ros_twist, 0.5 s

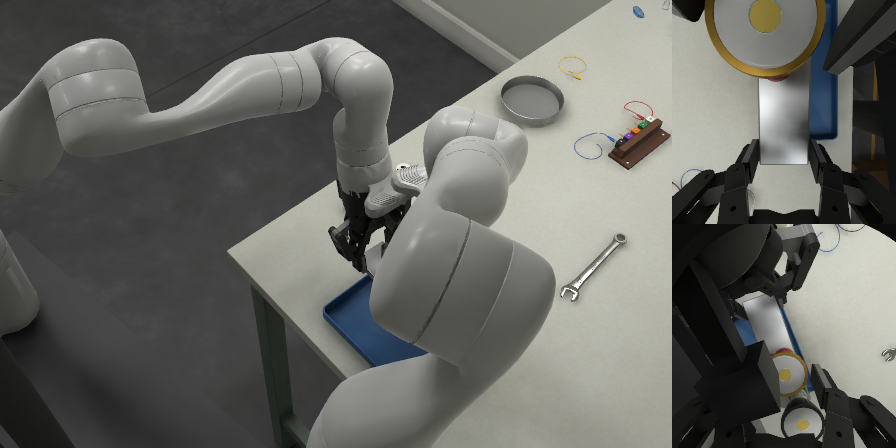R 437 -217 176, 11 18 -98, 86 -52 0, 60. L 449 -125 113, -4 -20 -98, -98 20 0, 53. Camera -112 -525 1073, 46 39 -79, 65 -76 0

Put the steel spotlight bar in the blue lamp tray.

right_twist: {linear: {x: -0.028, y: -0.051, z: 0.145}, angular: {x: 0.01, y: 0.00, z: 0.00}}
right_gripper: {position: 0.085}
left_twist: {linear: {x: 0.000, y: 0.000, z: 0.000}, angular: {x: 0.00, y: 0.00, z: 0.00}}
left_gripper: {position: 0.043}
